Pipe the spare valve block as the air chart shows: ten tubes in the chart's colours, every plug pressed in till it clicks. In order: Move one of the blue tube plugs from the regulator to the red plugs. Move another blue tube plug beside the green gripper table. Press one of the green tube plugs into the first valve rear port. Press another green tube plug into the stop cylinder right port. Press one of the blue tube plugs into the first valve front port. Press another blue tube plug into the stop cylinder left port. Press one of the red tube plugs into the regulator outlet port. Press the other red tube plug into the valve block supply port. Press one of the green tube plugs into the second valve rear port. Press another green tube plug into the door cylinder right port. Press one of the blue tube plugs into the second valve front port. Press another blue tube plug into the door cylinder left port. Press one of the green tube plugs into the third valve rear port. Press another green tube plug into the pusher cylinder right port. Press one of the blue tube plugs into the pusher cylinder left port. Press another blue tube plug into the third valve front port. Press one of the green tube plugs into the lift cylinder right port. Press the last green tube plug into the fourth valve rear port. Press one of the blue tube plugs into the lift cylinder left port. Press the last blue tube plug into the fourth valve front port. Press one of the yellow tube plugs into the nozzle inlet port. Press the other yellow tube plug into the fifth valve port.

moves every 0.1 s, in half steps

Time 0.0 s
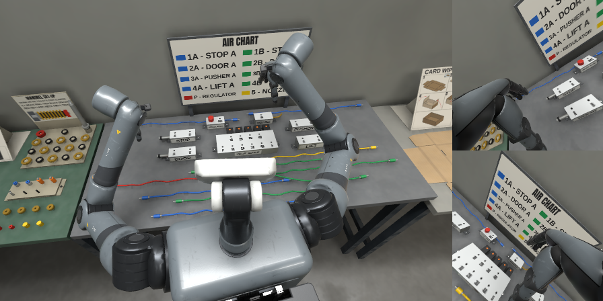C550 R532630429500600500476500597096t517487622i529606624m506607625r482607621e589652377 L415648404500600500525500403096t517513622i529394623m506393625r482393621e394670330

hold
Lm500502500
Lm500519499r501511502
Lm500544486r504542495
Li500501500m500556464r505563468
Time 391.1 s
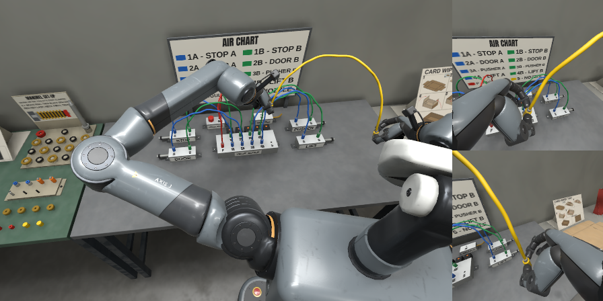C550 R610639379449581529562511578002t518533608i525557608m506545563r486544556e677589278 L530626400560580502518489402001t518467607i525443608m506455563r486457556e439589317

B508500502
B522500505
B538500509
B548501511
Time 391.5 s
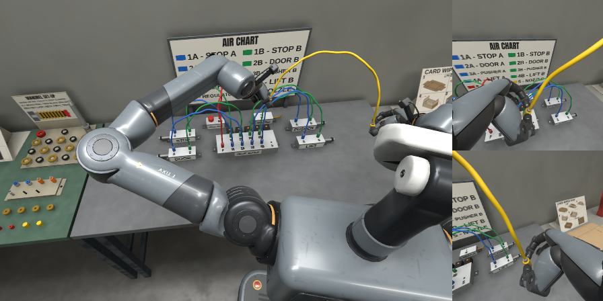C550 R610639390449581529561510579002t518533608i525557608m506545563r486544556e679589288 L530625410560580503520489403001t518467607i525443608m506455563r486457556e439589324

Ri499490494 B553501513
B550501511
B540500508
B525500504
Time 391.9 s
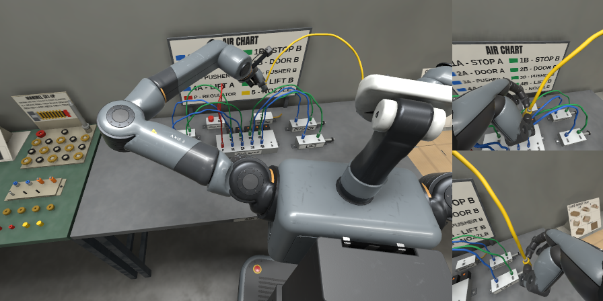C550 R610640414448581526558511581002t518533608i525557609m506545563r486544556e681589313 L529627431560580504522488403001t518467607i525443608m506455563r486457556e441589341

hold
hold
hold
hold
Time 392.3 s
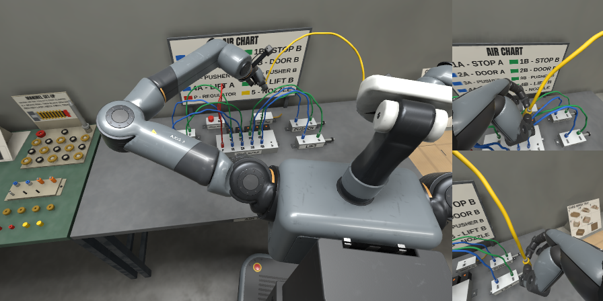C550 R610639412448581527558510581002t518533608i525557609m506545563r486544556e681589316 L529626430560580505523489403001t518467607i525443608m506455563r486457556e441589343

hold
hold
hold
hold
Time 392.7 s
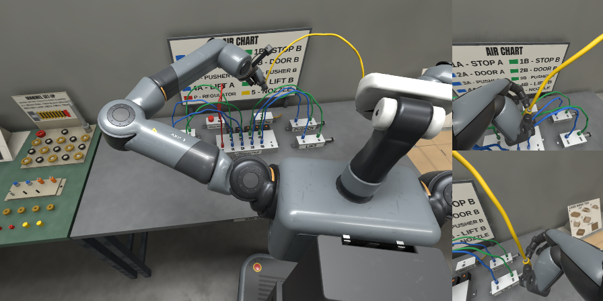C550 R610639413448581527558511581002t518533608i525557609m506545563r486544556e681589316 L529626431560580504523488403001t518467607i525443608m506455563r486457556e441589343

hold
hold
hold
hold
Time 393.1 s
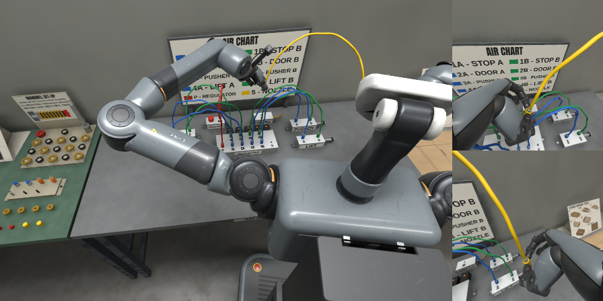C550 R610639413448581527558511581002t518533608i525557609m506545563r486544556e681589316 L529626431560580504523488403001t518467607i525443608m506455563r486457556e441589343

hold
hold
Rt501510495
hold
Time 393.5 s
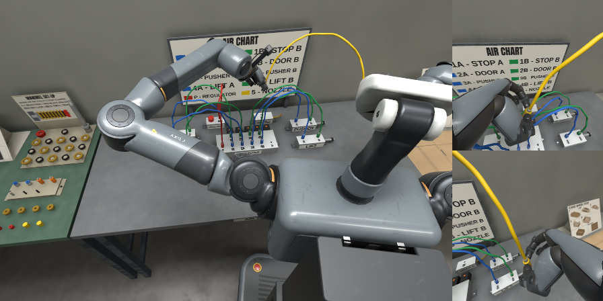C550 R610639413448581527558511581002t518533607i525557609m506545563r486544556e681589316 L529626430560580504523489403001t518467607i525443608m506455563r486457556e441589343

hold
hold
hold
hold
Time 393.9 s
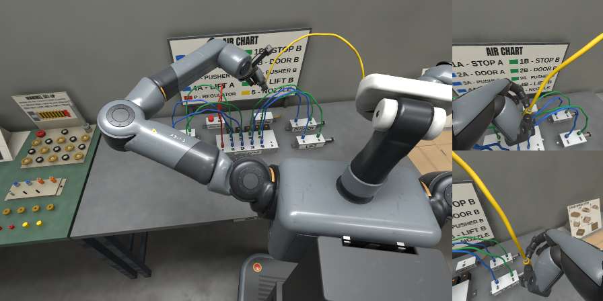C550 R610639413448581527558511581001t516533607i525557609m506545563r486544556e681589316 L529626430560580504523489403001t518467607i525443608m506455563r486457556e441589343

hold
hold
R492500499500502500500 L501500510500498500500
R480498501500504502500 L502500524500496498500
R460496501502506504500 L505500546500490496500
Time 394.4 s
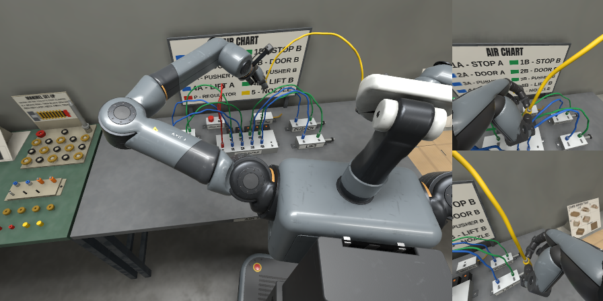C550 R608639413447580528559511580001t516533607i525557609m506545563r486544556e681588317 L529626433560580505524488404001t518467607i525443608m506455563r486457556e442588345

R442496504502508504500 L507502569498486496500
R423496504502512506500 L511502591498482494500t501489495
R410496503502514506500 L512504607501478492500t502487494i499512492e551462568
R404498503502516506500t503512495i499488492 L514506611501476492500t503485493i499514490e559466570
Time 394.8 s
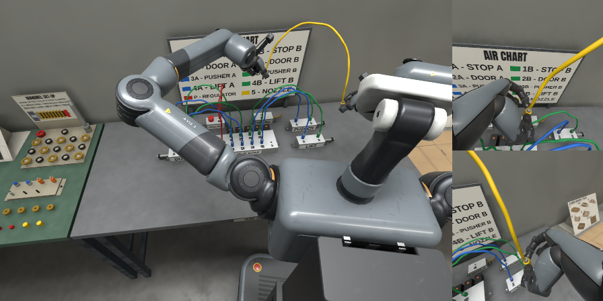C550 R592638414447578533565513575001t516533607i525557609m506545563r486544556e674579332 L531627451562577512535486407001t516466607i525443608m506455563r486457556e450581357

R404500503501516508500t504514493i499486490e423446591 L512508609501476492500t504483491i499516488e561478571
R410514501501512508500t504517492i499484489e420458582 L511522595500480494500t505481490i499518486e555492564
R420532500502510506500t505519490i499482487 L508540577502484494500t506479488i499520484e548502556
R436554501502506504500t505521489i498480485 L506564551502488496500
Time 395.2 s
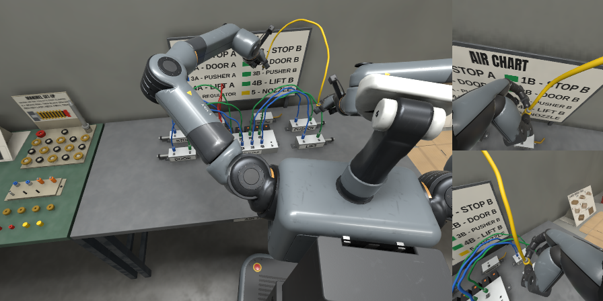C550 R575641414447576538571515569001t516534607i525557609m506545563r486544556e657570351 L534630470564575519546483413000t515465607i525443608m506455563r486457556e462579371

R448574502502504502500t506522488i499479484 L504584528502492498500t507478489i498522484
R456588503t506520489i499481485 L503598514
R460590505i499480484 L502604506
R463588511t507521488i498479483 L502604500t507481490i498520484e514530529
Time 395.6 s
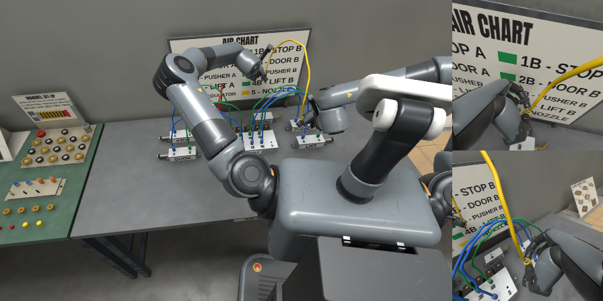C550 R563660416447575540573515567000t515535607i525557609m506545563r486544556e643575367 L534652477564574523550483415000t514464607i525443610m506455563r486457556e466583378

R467584516 L502596498t507485492i499517486
R473572516e451540543 L502580500t507488495i499514489m500500499
R481556515e462532531 L502564500t506491496i499512491
R487534509 L502542498
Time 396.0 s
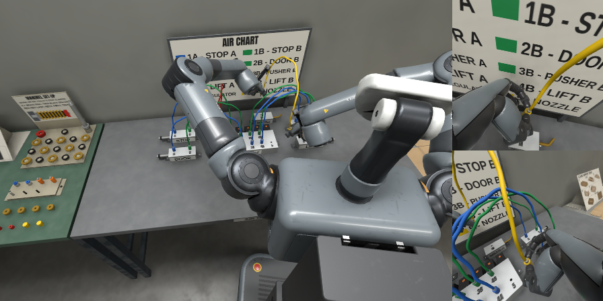C550 R557675419447575540573515567000t514535606i525557609m506545563r486544556e632584377 L535670477564573523550483415000t515465607i525443610m506455563r486457556e470588384

R494518504 L500524498
R498508502t508519490i499480484 L500510498m500500501
R500504502t508515493i499483488m500500499r500500499 L500504498
R500502500t507510496i499487491m500500498
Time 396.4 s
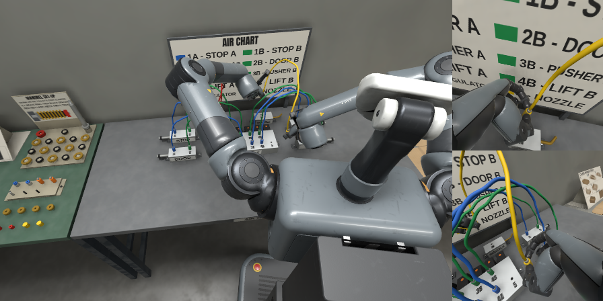C550 R556678420447575540573515567000t514535607i525557609m506545563r486544556e630586378 L535673477564573523550483415000t516466607i525443609m506455563r486457556e471589385

Rt506508497i499489492m500500499
hold
Rm500500501r500500501
hold
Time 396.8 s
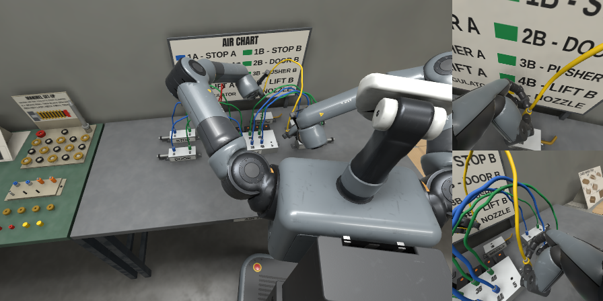C550 R556678420447575540573515567001t517533608i525557609m506545562r486543555e630586378 L535673477564574523550483415000t516466607i525443609m506455563r486457556e471589385

hold
hold
hold
R496506502 L500506500500500498500
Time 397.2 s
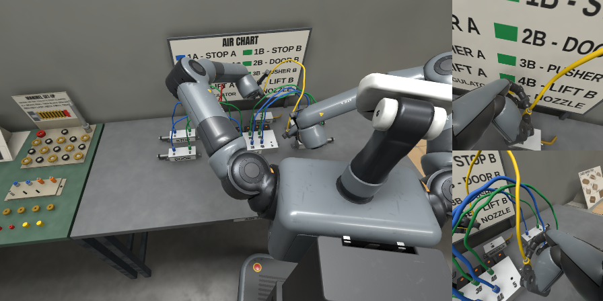C550 R556678420447575540573515567002t518533608i525557609m506545563r486544556e630586378 L535673477564574523550483415000t516466607i525443609m506455563r486457556e471589385

R490512505502500502500 L500514500500500496500
R483524513504500504500 L502530498502500494500e497522508
R477534518506500506500 L504542498505498492500e493536510
R470540522507500509500 L506550498505498490500e493544512
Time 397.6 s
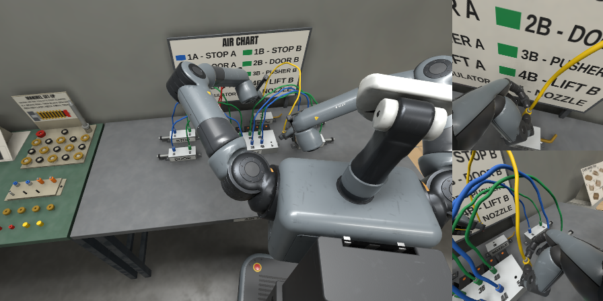C550 R552683423445572542572516568002t518533608i525557609m506545563r486544556e627591381 L536679476567570524549483415000t516466607i525443609m506455563r486457556e470594386

R468542522507500509500 L506550498505500490500
R470540520508500507500t503511495 L504546498503500492500
R475534516t503514494i499487491 L502540498502498494500
R481528513t503516492i499485489 L500532496
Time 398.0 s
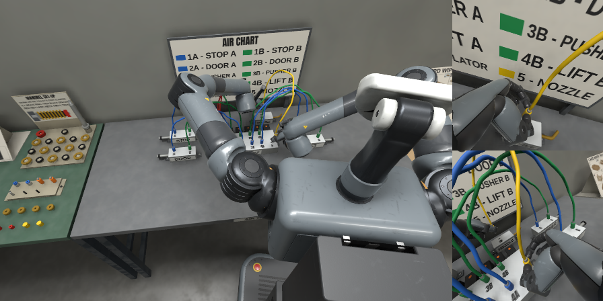C550 R546691427442567545571516568002t518533608i525557609m506545563r486544556e620600384 L537689476571566526549482415000t516466607i525443609m506455563r486457556e469603388

R485522511 L500524496t505490496
R489514507t503511495i499489493r500500499 L500514498
R494508504t503510496i499490493 L500508500
hold
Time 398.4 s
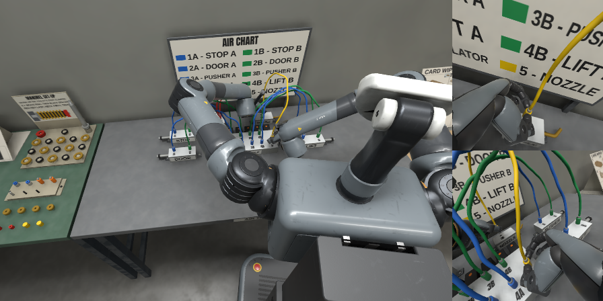C550 R543695429442567545571516568002t517533608i525557609m506545563r486544556e618603385 L537693476571565527549482415001t517466608i525443609m506455563r486457556e469607389

R498500500r500500501 L500502498
hold
R500500500
hold
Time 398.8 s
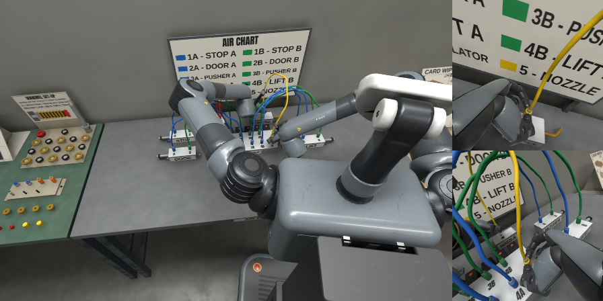C550 R543695429442567545571516568002t518533608i525557609m506545563r486544556e617603385 L537693476571566527549482415001t517467608i525443609m506455563r486457556e468607389

hold
R500500500502498502500
R500500500502494502500 L500500500500498500500
R502500500500490504500 L498502498500496500500
R504498500502486506500 L498502498498494500500
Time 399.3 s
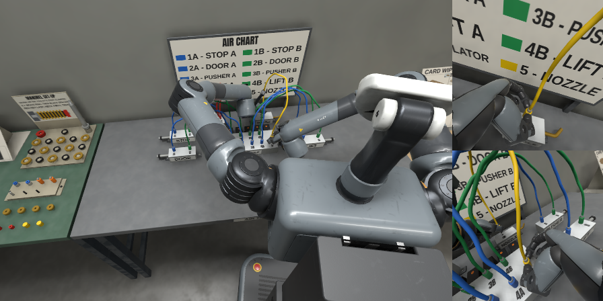C550 R543695429440566544569516571002t518533608i525557609m506545563r486544556e619603385 L537693476570566527550482415001t517467608i525443609m506455563r486457556e468607388

R504498498502482506500 L498502498498492500500
R504498498500482504500 L498502498500492500500
R502498498500488504500 L496502498500494502500
R500498500502494502500 L498500498500496500500
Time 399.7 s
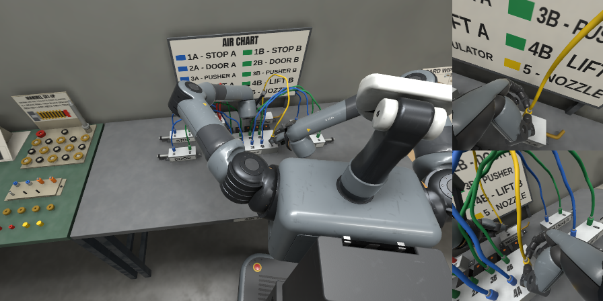C550 R543695429432563536559519579002t518533608i525557609m506545563r486544556e624602384 L536694476568566531555481418001t517467608i525443609m506455563r486457556e468608388

R500500498500496502500
L500502500
hold
R500500500
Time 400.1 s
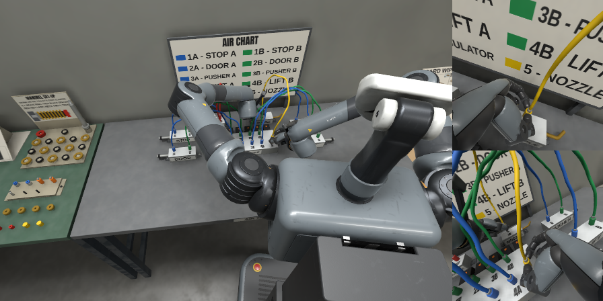C550 R543695429430563535557519580002t518533608i525557609m506545563r486544556e625602384 L536694475569566531555481419001t517467608i525443609m506455563r486457556e468609388

hold
hold
R498504500501500492500 L502502500504498502500
R498510502499500488500 L506504502508498505500
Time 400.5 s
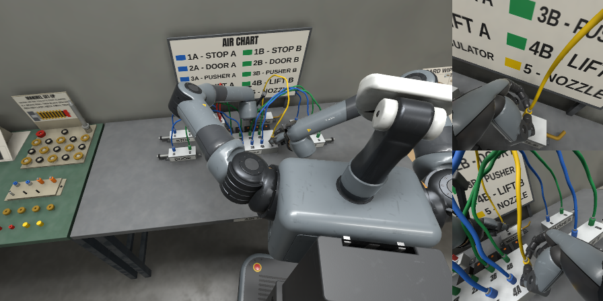C550 R543696429433565535558517580002t518533608i525557609m506545563r486544556e624602384 L536695476568566533556483419001t517467608i525443609m506455563r486457556e467609388

R498508502499500490500 L504504502
R500506500 L502504502
R500506500 L502504500
R500506498e492502501 L502506498
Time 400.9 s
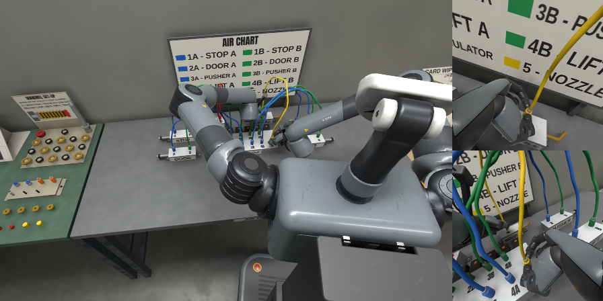C550 R543697429435567535559516579002t518533608i525557609m506545563r486544556e622602385 L536696476567566534556485419001t517467608i525443609m506455563r486457556e468611389

R500506498 L500506500
R500506500 L500506500
R500510500t502511495i499489493r500499500 L498508498
R500510498t503514493i499487491 L496510498
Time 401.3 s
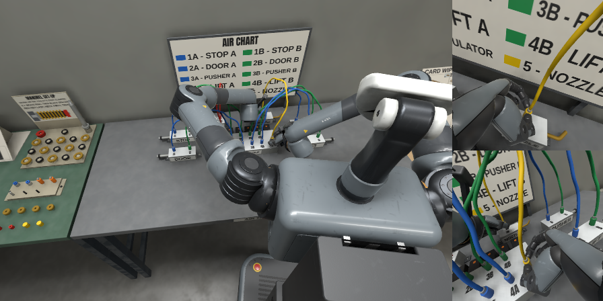C550 R543698429435567535559516580002t518533607i525557608m506545563r486543557e621603385 L536697476567566534556485419001t518467608i525443609m506455563r486457556e468612389

R500508498t503516492i499485490 Lt504487494i499514490
Rt504518491i499483488 Lt504484493i499516488
Rt504520489i499481486 Lt504482491i499518486
R500504498t504522488i498479485 Lt504480490i498519485
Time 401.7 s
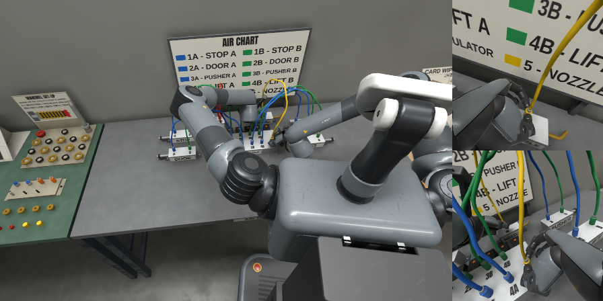C550 R543699429435567535559516580001t517533607i525557608m506545563r486543557e621603385 L536697476567566534556485419001t518467608i525443609m506455563r486457556e468612389

Lt505478488i499521483
R500506498498500498500 Lt505477487i498522482
R502510500497500492500
R502514500495500490500 L496506500497500508500
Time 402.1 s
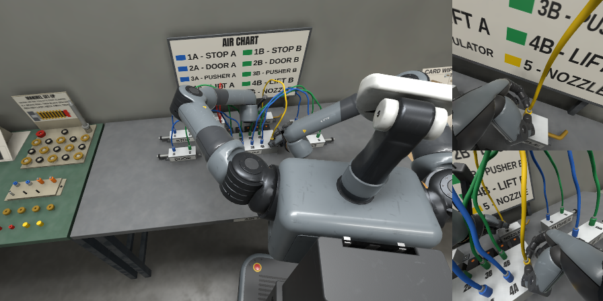C550 R543699429437570534559515579001t516534607i525557609m506545563r486543557e620603385 L536697476567566534556485419001t517466608i525443609m506455563r486457556e468612389

R502518500495500490500 L492508499493498520500
R502522500 L494512500490498523500
R502524500498500496500 L498516502490498523500
R502522500 L498522502493498516500
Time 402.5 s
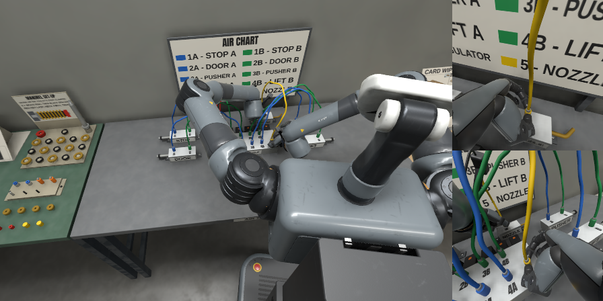C550 R543700429439572534559513579001t516534607i525557609m506545563r486543557e618603385 L536698476556577531559490420001t517467608i525443609m506455563r486457556e473609391

L498526502495500508500
L496526502
hold
hold
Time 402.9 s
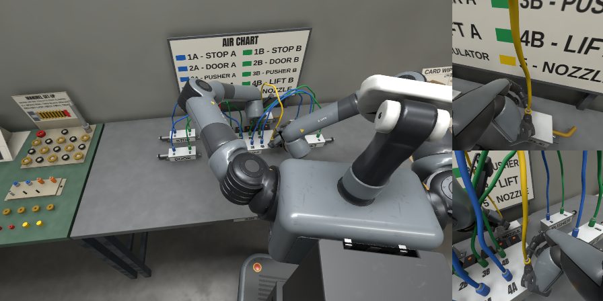C550 R543700429439572534560513579001t516533607i525557609m506545563r486543557e618603385 L536699476555578530559490420001t517467608i525443609m506455563r486457556e474609392

hold
hold
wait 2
R502518500t504521488i498481486 Lt505478488i499521484
R500510500t502511495i499490494 L498510500t502489495i499511493e506496502
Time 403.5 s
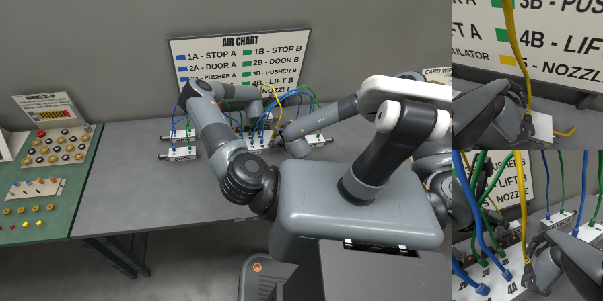C550 R543700429440572534559513579001t516533607i525557609m506545563r486543557e618603385 L536699476555578530559490420001t517467608i525443609m506455563r486457556e474609392

R500502500500500500500t500499500i500499500 L500502500t500501500i500501500
R500500500502500500500i500501500 L500500500500500500500i500499500
Rt500498500i500502500 Lt500502500i500498500
Rt500498500i500503500 Lt500502500i500497500
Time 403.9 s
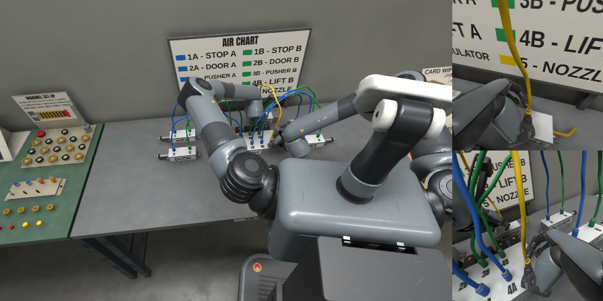C550 R543700429440572534560513579003t516532607i525558609m506545563r486543557e618603385 L536699476555578530559490420004t517469608i525442609m506455563r486457556e474608392

R500500500t500496500i500503500 Lt500503500i500497500
R504498498498500498500t501495501i501507500m500499505r500499504 L498498500t501505500i501494500m500501505r500502504
R508494497496500494500t501497501i500505500m500498507r500499505 L494494498498500498500t500502500m500500506r500503506
R513486493495500490500m500499508r500499505 L486488495498500496500i500497500m500500506r500502507
